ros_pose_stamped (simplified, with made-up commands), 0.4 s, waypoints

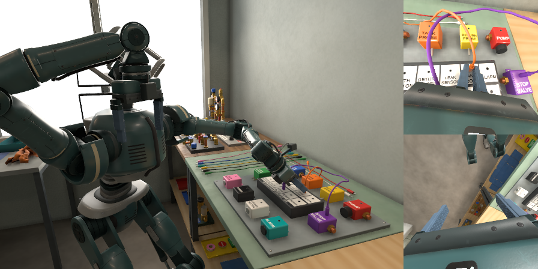R 300 -189 367, 0 0 -100, 0 100 0, 110. L 583 287 75, 60 41 -69, 56 -83 0, 11. Base. Camera 750 -601 519, -54 80 -27, 83 55 -3
right_pose: {position: {x: 0.2997, y: -0.1893, z: 0.3672}, orientation: {x: 0.000, y: 1.000, z: 0.001, w: 0.000}}
right_gripper: {position: 0.1100}
left_pose: {position: {x: 0.5831, y: 0.2872, z: 0.0754}, orientation: {x: -0.878, y: -0.271, z: -0.376, w: 0.118}}
left_gripper: {position: 0.0109}
base: {forward: 0.0000, left: 0.0000, turn_left: 0.000}

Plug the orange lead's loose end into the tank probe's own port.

right_pose: {position: {x: 0.2993, y: -0.1888, z: 0.3667}, orientation: {x: 0.000, y: 1.000, z: 0.001, w: 0.000}}
left_pose: {position: {x: 0.5797, y: 0.2850, z: 0.0794}, orientation: {x: -0.877, y: -0.272, z: -0.378, w: 0.117}}
left_gripper: {position: 0.0252}
base: {forward: -0.0002, left: 0.0000, turn_left: 0.000}
